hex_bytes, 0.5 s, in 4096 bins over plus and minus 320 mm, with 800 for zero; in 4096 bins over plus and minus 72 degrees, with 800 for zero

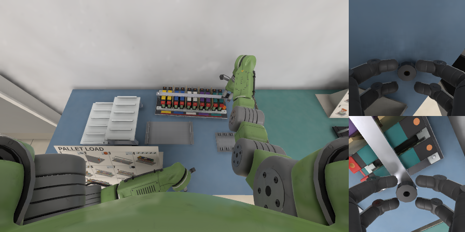R 331 716 518, 0 100 -1, 55 1 84, 23, tips 19 -19 131, 18 20 130, -18 20 130, -18 -19 131. L 12 801 44, 0 100 0, 42 0 -91, 22, tips 18 18 130, 18 -20 130, -18 -20 130, -18 19 131. Base. Head 0 62. Camera 818, 0 88 47, 100 0 0

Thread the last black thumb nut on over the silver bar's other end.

800800800800800800D218008008008008008008008008008008008007FF7FD843800800800EFD8007EA8008008238008008238008007DE800800800800800800
